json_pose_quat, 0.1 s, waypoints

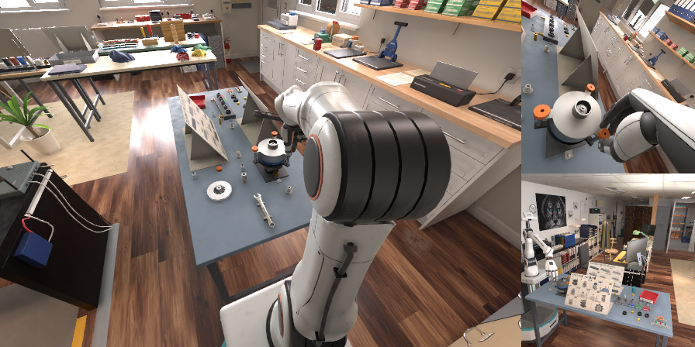R 585 -236 170, -1 -1 -100, 73 -68 0, 16, tips 20 47 177, 34 86 178, 9 84 178, -14 61 80, -31 59 72. Base. Head -22 45. Camera 16 125 689, 66 -27 -71, -37 -93 0
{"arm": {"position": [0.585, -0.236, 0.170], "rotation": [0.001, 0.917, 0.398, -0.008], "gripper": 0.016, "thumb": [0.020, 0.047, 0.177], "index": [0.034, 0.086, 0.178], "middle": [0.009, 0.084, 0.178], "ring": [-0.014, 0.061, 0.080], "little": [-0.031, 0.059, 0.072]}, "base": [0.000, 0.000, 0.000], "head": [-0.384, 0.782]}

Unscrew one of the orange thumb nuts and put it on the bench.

{"arm": {"position": [0.587, -0.237, 0.171], "rotation": [0.007, 0.841, 0.541, -0.002], "gripper": 0.002, "thumb": [0.024, 0.068, 0.171], "index": [0.032, 0.075, 0.175], "middle": [0.009, 0.077, 0.174], "ring": [-0.014, 0.062, 0.079], "little": [-0.030, 0.059, 0.073]}}
